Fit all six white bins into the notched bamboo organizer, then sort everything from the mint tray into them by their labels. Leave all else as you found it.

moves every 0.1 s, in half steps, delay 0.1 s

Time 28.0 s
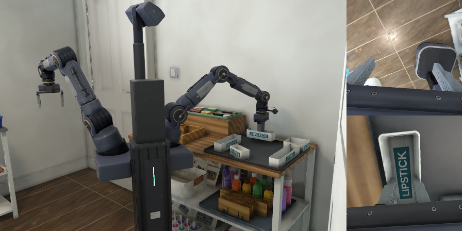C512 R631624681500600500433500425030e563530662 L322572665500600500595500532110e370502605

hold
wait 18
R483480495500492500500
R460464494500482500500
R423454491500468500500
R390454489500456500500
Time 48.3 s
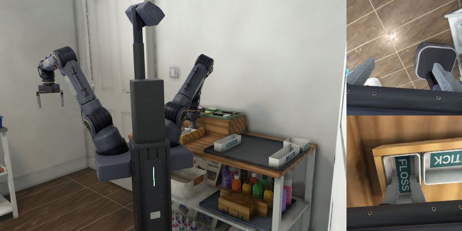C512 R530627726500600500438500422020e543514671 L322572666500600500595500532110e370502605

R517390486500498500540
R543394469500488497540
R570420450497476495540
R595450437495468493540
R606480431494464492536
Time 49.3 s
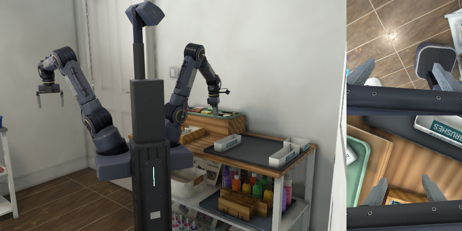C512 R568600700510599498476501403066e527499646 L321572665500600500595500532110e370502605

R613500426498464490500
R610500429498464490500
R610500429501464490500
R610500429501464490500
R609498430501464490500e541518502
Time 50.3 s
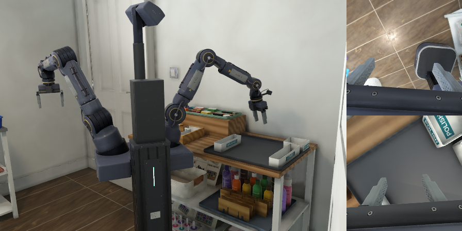C512 R628601661524596511541500409066e545508646 L322572665500600500595500532110e370502605

R607500432505464491500
R605500432505466491500
R599500435505468491500
R581498446505472494500
R556498464504482495500
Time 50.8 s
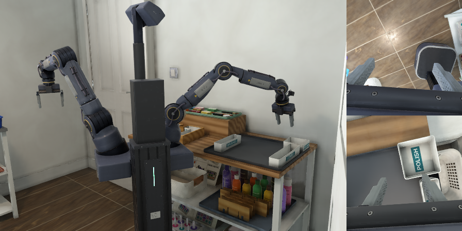C512 R656601643525594524568500427066e566526634 L322572665500600500595500532110e370502605

R529496483501492496500
R508496497500498497500
R500496500
hold
hold
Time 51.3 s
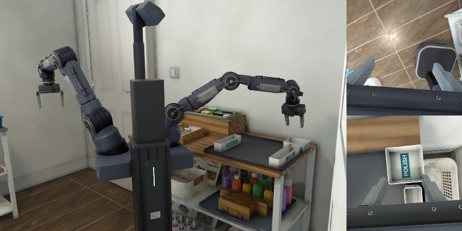C512 R664601638525593528574500433066e572536630 L322572665500600500595500532110e370502605

hold
R497498500
R496498502
hold
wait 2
R508516507
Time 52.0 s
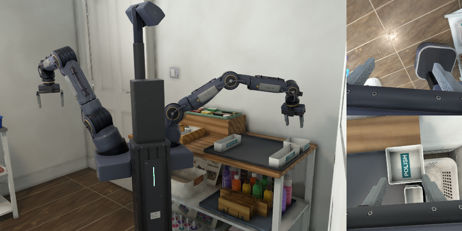C512 R664601638525593528574500433066e572535630 L322572665500600500595500532110e370502605

R517536514
R526564525500498500500
R532580530
R526588525
R514584515
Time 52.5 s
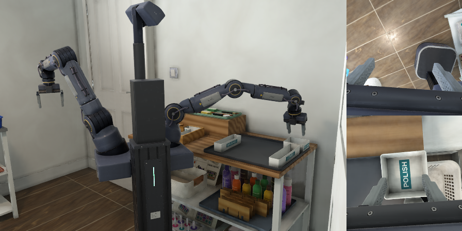C512 R670616644524593528575500434066e578546632 L322572665500600500595500532110e370502605

R505562507
R502538501501500498528
R500518500
R498508499500500500500
hold
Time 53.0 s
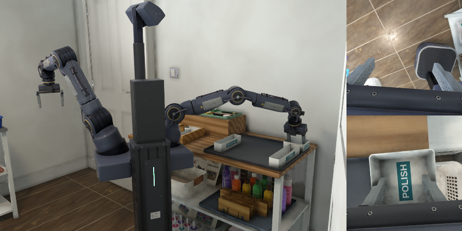C512 R671629645525593528575500434066e581555632 L322572665500600500595500532110e370502605

hold
hold
R498492499
R498470499
R498446499
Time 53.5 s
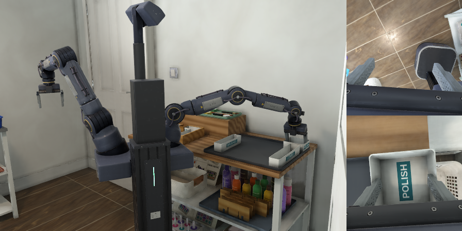C512 R671628646524593528575500434086e581555632 L322572665500600500595500532110e370502605

R498432499
R498436499
R498462499
R498486499
hold
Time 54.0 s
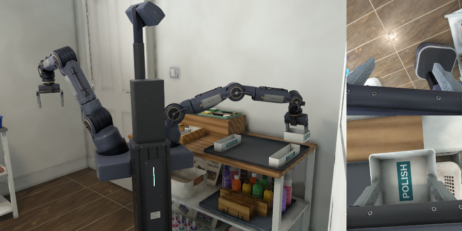C512 R671615645525593528575500434086e579550633 L322572665500600500595500532110e370502605

hold
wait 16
R476490509
R450484520
R424480532
R406486537500498500500
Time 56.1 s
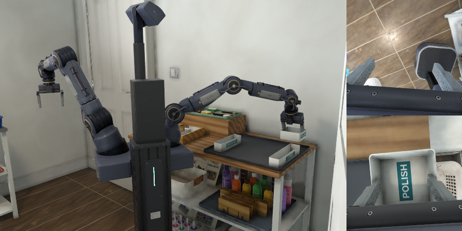C512 R665614649525593528575500434086e576542634 L322571665500600500595500532110e370502605

R390488544
R378490548
R375490552e419420538
R373490554500498503500e418430540
R372488552
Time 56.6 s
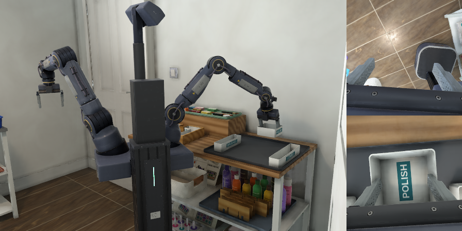C512 R634611662525593528575499434086e556516641 L322572665500600500595500532110e370502605

R376490548
R372490552500498503500
R375490552
R375488552500498500500
R375488552500498500500
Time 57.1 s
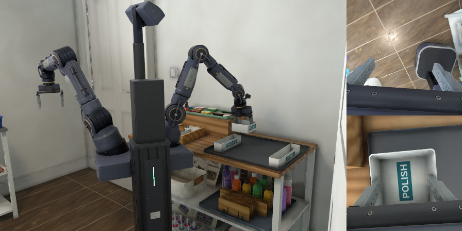C512 R600608677525593528576500435086e533501646 L322572665500600500595500532110e370501605

R376488551
R377490552500498503500
R375490552e419486490
R379488551502498501500e416492496
R375488552e412496497
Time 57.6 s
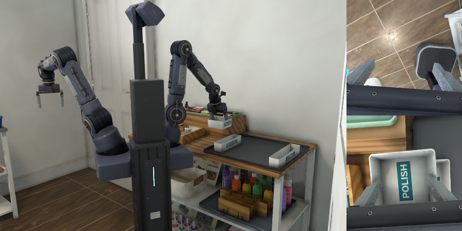C512 R566605691524593529577500436086e510495643 L322572665500600500595500532110e370501605

R377488552500498503500e413500499
R376488554
R375488555502498501500
R376488554502498501500
R376488554
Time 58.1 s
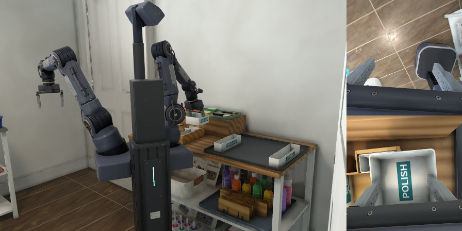C512 R533602706524593529578499437086e485496643 L321572665500600500595500532110e370502605

R379500553500496503500
R388520549e432528517
R419540535e453524533
R460554518
R492552506
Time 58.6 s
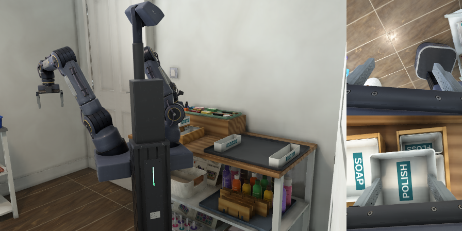C512 R506608717524593529578499438086e464503647 L321572665500600500595500532110e370502605

R500544503
R502526501
R500510500
hold
hold
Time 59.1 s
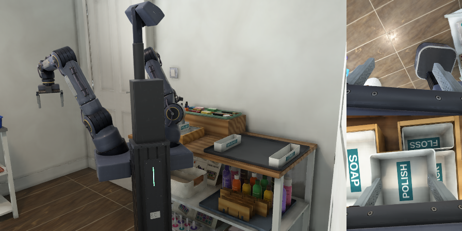C512 R505617718523593529579500438086e466504655 L321572665500600500595500532110e370502605

hold
hold
R504498498
R505500497
R504500498
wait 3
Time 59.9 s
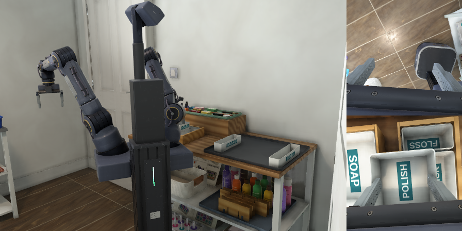C512 R506616718523593529579500438086e466503655 L321572665500600500595500532110e370502605

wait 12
R501514498
R503530500
R504534501
R504532501e490516536
R504530501e455534533
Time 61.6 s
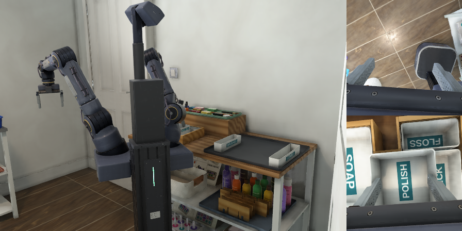C512 R506623718523593529579500438086e468504661 L321572665500600500595500532110e370502605

R506524500498502499500e428550525
R503518500500500500490e419558517
R500510503e441544510
R500504503e472524505
Re490508502
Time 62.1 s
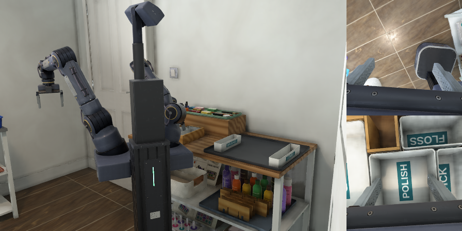C512 R506628719523593529579500438081e452516667 L321572665500600500595500532110e370502605

hold
hold
hold
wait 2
R501474498
R503444497
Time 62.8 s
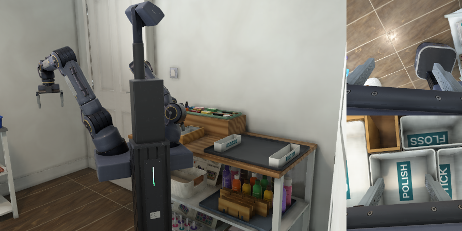C512 R506628719523593529579500438076e451517667 L321572665500600500595500532110e370502605

R508412491e467500431
R517394483500500500460e474498427
R540402458499500502460e500484436
R565424432495502503460e524470452
R582462412493502505500e545462476
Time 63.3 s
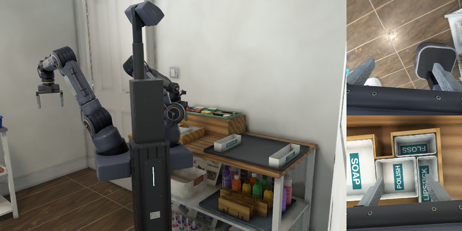C512 R512604712522593529579500438076e446515650 L321572665500600500595500532110e370502605

R589490405493502505500e558460495
R594506399492502506460e570456505
R593510400492502503465e576460511
R593510400492502503500e584460507
R590510400492502503500e595462498
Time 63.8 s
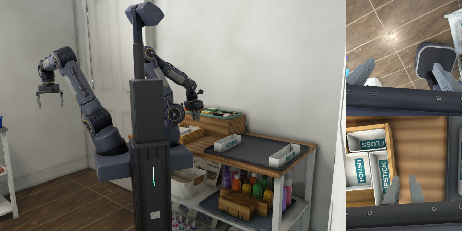C512 R535602687517596523578501437013e463503647 L321572665500600500595500532110e370502605

R592512397492502503500e604466493
R591510399492502503500e604474493
R591510399492502503500e602482502
R591510399492502503500e601490500
R590510400492504503500e602498499
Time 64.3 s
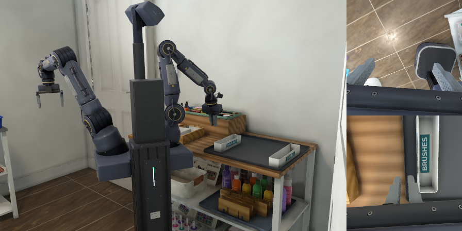C512 R559604660513598517577501436013e491495646 L321572665500600500595500532110e370502605

R591510399492502503500
R592510397492502503500
R592510397493502505500
R592510397493502505500
R591510399490502505500
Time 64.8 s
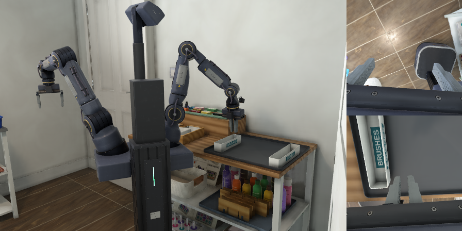C512 R583607633508599511576501435013e519497646 L321572665500600500595500532110e370502605

R588508402492502503500
R587508403493502505500e602550493
R588510402493502505500
R590510403493502505500
R588508402495502503500e593574475
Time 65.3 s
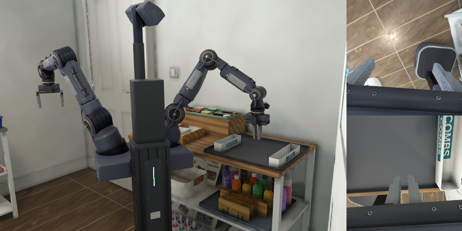C512 R607609607503600505575501434013e547509643 L322572665500600500595500532110e370502605

R584508406495500503500
R566508428495500503500
R546504447496502502500
R524500473
hold
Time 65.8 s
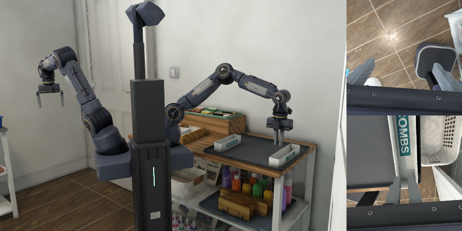C512 R624611587499600500574501433013e567527634 L322572665500600500595500532110e370501605

hold
R500500500498500499500
hold
R500498503
R515488519
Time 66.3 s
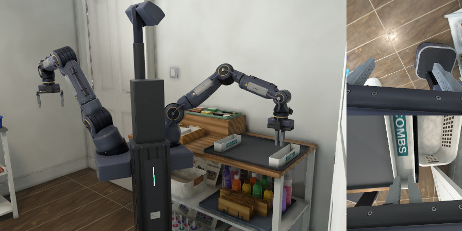C512 R625611587500600500574500433013e568528634 L322572665500600500595500532110e370501605

R535484539
R557498563
R566522576
R552564559
R526596531
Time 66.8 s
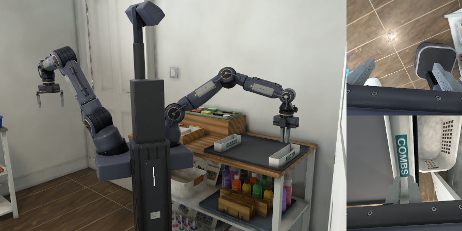C512 R637613601499600500574500433013e571533637 L322572665500600500595500532110e370501605

R508586509
R500554500501498498525
R498526499
R498510499
hold
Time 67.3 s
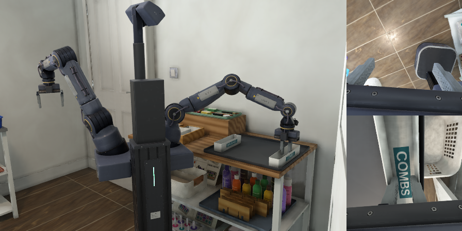C512 R639630603499600500575500434028e576542637 L322572665500600500595500532110e370501605

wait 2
R498498499
R498488499
R498476499
R500468500
R498470499
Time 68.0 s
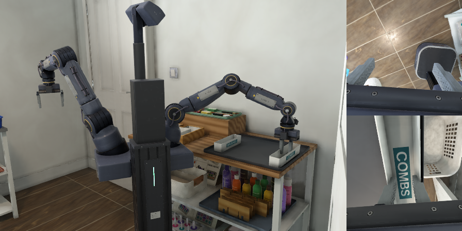C512 R639628603500600500575500434030e575541637 L322572665500600500595500532110e370501605

R498480499
hold
hold
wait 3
R496498502
hold
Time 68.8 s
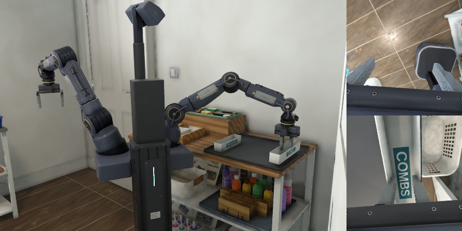C512 R639624603500600500575500434030e575539637 L322572665500600500595500532110e370501605

hold
hold
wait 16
R480494514500496500500
R458488533500488500500
R434482557500480500500
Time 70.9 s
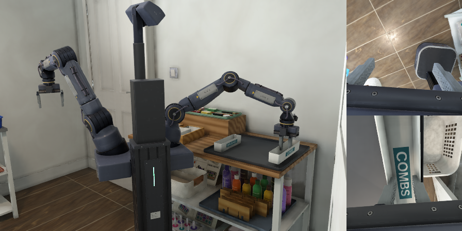C512 R638624604500600500575500434030e573537639 L322571665500600500595500532110e370501605

R414480574500474500500
R403478580500470500500
R401478583500468500500
R402478582499468502500
R400480580499468502500
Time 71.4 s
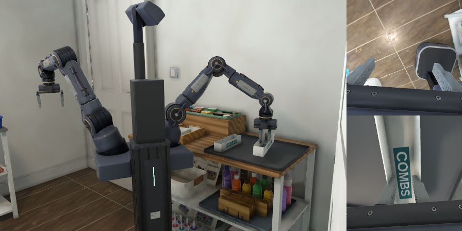C512 R615619624501600500589499455030e556516649 L322572665500600500595500532110e370501605

R398480581502468501500
R396482579502468501500
R397484575502468501500
R396484576500470503500
R396484574499472502500
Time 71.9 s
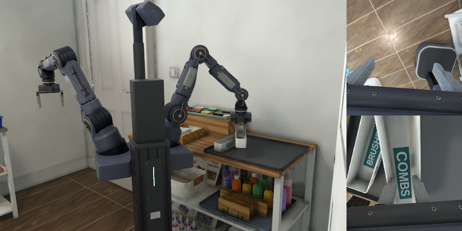C512 R588614646500600500599500484030e532501648 L322572665500600500595500532110e370501605

R397486572500472500500
R394486572502472501500
R396488571502474501500
R391488572500474503500
R393488571500472503500
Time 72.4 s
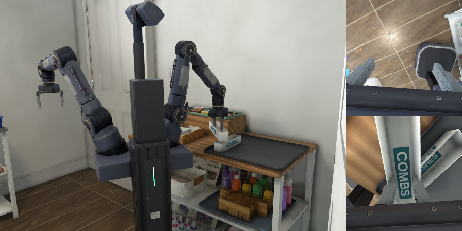C512 R560611666501600500599499510030e515495636 L321572665500600500595500532110e370501605

R393488568502472501500e486500477
R393488568502472501500e498502487
R393488568500472503500
R391488567500470503500
R387486566500468503500
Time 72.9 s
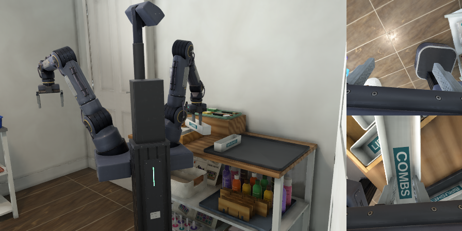C512 R531608685501600499593499536030e513495631 L321572665500600500595500532110e370502605

R388486564500468503500
R387486566500468503500
R385484564500468503500
R386484560500468503500
R388488559500470503500
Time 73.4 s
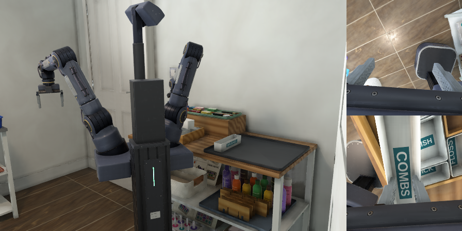C512 R500604702501600499578500563030e527499646 L321572665500600500595500532110e370502605

R394510554500472503500
R412534543502478501500
R446550525502486501500e496548592
R482552508
R500548500
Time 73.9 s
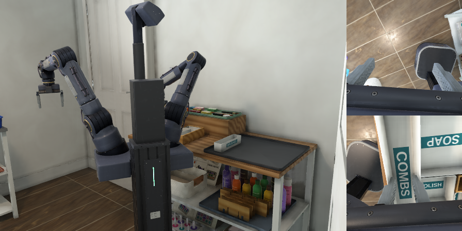C512 R476609715501600499562500579030e532512677 L321572666500600500595500532110e370502605

R503536497
R503520497
hold
hold
R501498498
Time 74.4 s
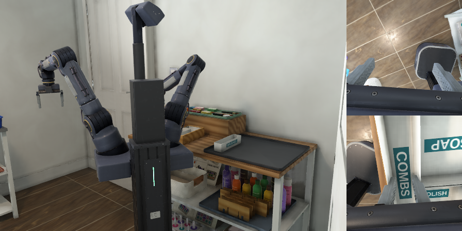C512 R475617715500600500562500579030e532516683 L321572665500600500595500532110e370502605

hold
hold
R503498497
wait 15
R501514498
R503530497
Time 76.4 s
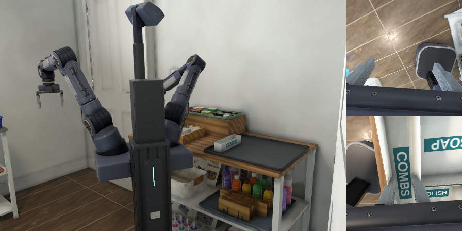C512 R476618715500600500562500579030e532516682 L321572665500600500595500532110e370502605

R507540495
R508540494
R507534495
R503522497500500500490
R501510498
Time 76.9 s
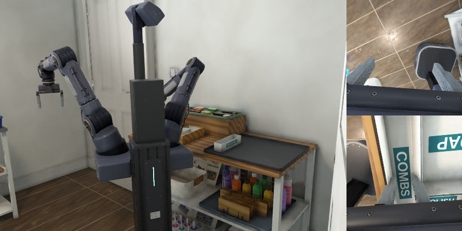C512 R477628714500600499562500579030e532520688 L321572665500600500595500532110e370502605

hold
R501502498
hold
hold
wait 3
R501472498
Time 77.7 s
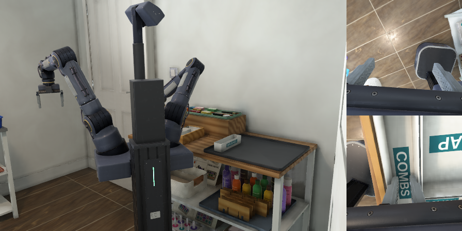C512 R477629714500600499562500579020e531521689 L321572665500600500595500532110e370502605

R503442497502500501493e512474462
R517412493502504501500e517458432
R537400485500510500500e516444403
R573426468500530500500
R607464453498552499500
